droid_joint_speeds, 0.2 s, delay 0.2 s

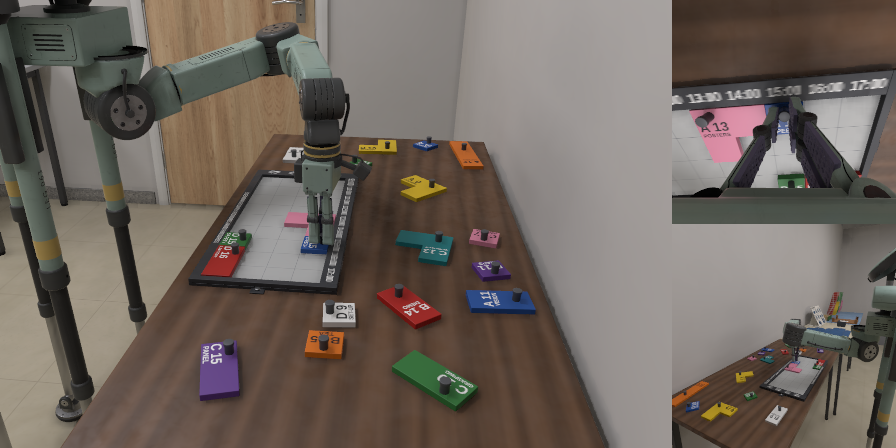R joints -43 103 89 117 78 85 -69, 641 -125 39, 0 0 -100, -8 -100 0, 12. Torso joints 547. Base. Camera 764 -1048 517, -9 89 -44, 99 11 1

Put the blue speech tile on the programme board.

[0.00, 0.00, 0.00, 0.00, 0.00, 0.00, 0.00, 0.77, 0.000, 0.000, 0.000, 0.00]
